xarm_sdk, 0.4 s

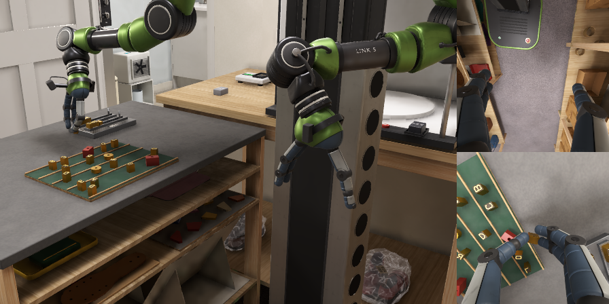R 244 -612 91, 16 -12 -98, -24 -97 8, 11, tips 0 -15 145, 12 12 146, -12 15 147. L 224 189 139, 0 0 -100, 0 100 0, 126, tips 0 75 145, 12 -74 147, -12 -74 147. Base. Camera 955 643 533, -69 -63 -36, -68 74 0
right.set_servo_cartesian([244.4, -612.0, 90.5, 175.2, -10.3, -13.2])
right.set_gripper_position(72)
right.move_thumb(0.0, -14.7, 145.2)
right.move_index(11.5, 11.5, 145.7)
right.move_middle(-11.5, 14.5, 146.8)
left.set_servo_cartesian([224.0, 188.9, 138.6, -179.9, 0.0, 179.7])
left.set_gripper_position(850)
left.move_thumb(0.0, 75.2, 145.4)
left.move_index(11.5, -74.1, 146.5)
left.move_middle(-11.5, -74.1, 146.5)
base.move(0.0, 0.0, 0.0)

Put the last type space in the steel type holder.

right.set_servo_cartesian([172.7, -682.7, 91.3, 179.5, -12.0, -71.0])
right.set_gripper_position(0)
right.move_thumb(0.0, -11.0, 143.6)
right.move_index(11.5, 11.4, 145.7)
right.move_middle(-11.5, 9.7, 145.1)
left.set_servo_cartesian([223.8, 188.9, 138.6, -179.9, 0.1, 179.7])
base.move(0.0, 0.1, 0.0)
